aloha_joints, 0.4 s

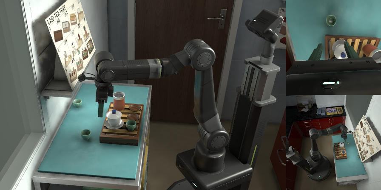R joints 12 23 65 -3 87 11, 539 -181 169, 8 -7 -99, -39 -92 3, 64. Torso joints 247. Base. Camera 884 890 927, -39 -76 -52, -90 44 2
[0.210, 0.400, 1.128, -0.054, 1.515, 0.188, 0.58, 0.247, 0.000, 0.000, 0.000]

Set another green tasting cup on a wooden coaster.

[0.219, 0.541, 1.093, -0.090, 1.335, 0.424, 0.58, 0.247, 0.000, 0.000, 0.000]
